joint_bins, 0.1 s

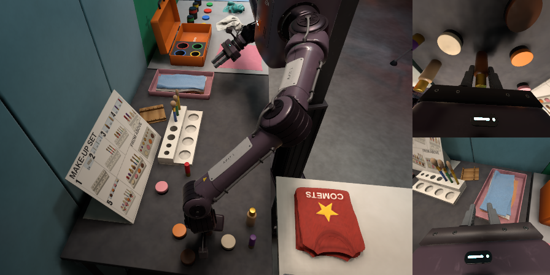R joints 28 86 -131 136 71 -13 -140, 258 -267 170, 81 14 -57, 17 -99 -1, 26. L joints 75 63 -119 57 -56 36 -16, 405 492 62, -10 -36 -93, 97 -26 -1, 31. Torso joints 832. Base. Camera 442 918 963, -7 -67 -74, -99 14 -3

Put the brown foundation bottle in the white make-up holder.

128 128 128 128 128 128 128 61 133 132 128 133 123 126 127 64 128 128 128 128
